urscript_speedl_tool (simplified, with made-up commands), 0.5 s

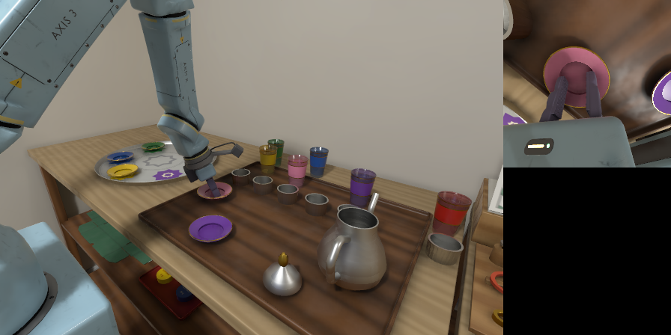R -92 315 592, 32 94 12, 35 0 -94, 30. Base. Camera 346, 0 39 92, 100 0 0

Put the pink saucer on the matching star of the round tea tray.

speedl(in_tool([0.031, -0.096, -0.077, 0.00, 0.00, 0.00]), a=5)
rq_move(140)
set_base([0.000, 0.000, 0.000])
